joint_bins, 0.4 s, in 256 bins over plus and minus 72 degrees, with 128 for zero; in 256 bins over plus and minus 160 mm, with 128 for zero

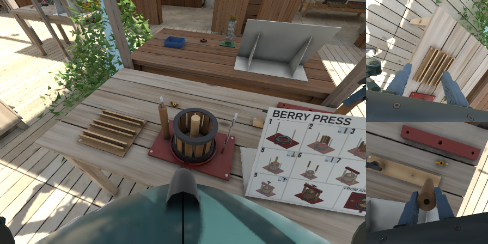R joints 113 70 -122 63 -74 74 -22, 500 -577 203, 21 4 -98, 19 -98 0, 28. L joints 108 103 -83 122 93 -94 -73, 336 459 302, 34 0 -94, 94 -3 34, 56. Torso joints 376. Base. Head 0 49. Camera 108 0 541, 66 0 -75, 0 -100 0

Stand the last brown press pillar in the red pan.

145 131 134 146 119 145 151 0 128 128 128 128 128 128 128 130 128 128 128 128 128 128
